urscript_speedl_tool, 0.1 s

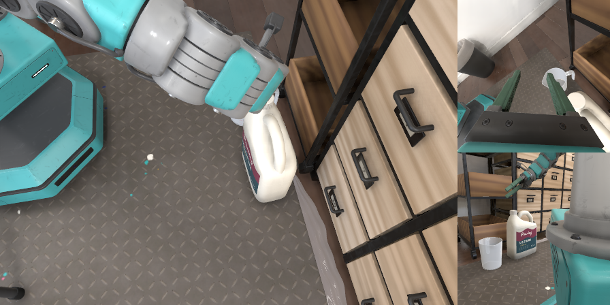R 20 521 509, -7 57 82, 82 50 -28, 56. Camera 917, -1 89 45, 100 1 0

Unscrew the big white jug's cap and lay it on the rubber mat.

speedl(in_tool([-0.042, 0.071, -0.009, -0.31, -0.58, 0.45]), a=5)
rq_move(76)
